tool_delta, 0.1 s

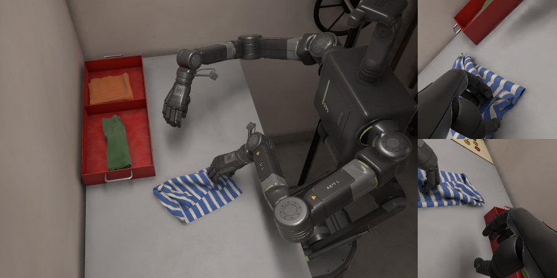R -100 1116 967, -5 99 -13, -37 -14 -92, 40, tips 15 19 124, 21 74 126, 4 75 126, -13 75 122, -28 76 109. L 52 1212 791, -6 100 0, 100 6 3, 36, tips 15 -21 124, 21 -72 125, 4 -71 125, -13 -71 122, -28 -71 109. Base. Camera 1234, 0 79 62, 100 0 0

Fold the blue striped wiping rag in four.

R500500500t500500500i500501500l500500501 L499503499500500500499t500499500i500500500m500500500r500500500l501497499 B500500500
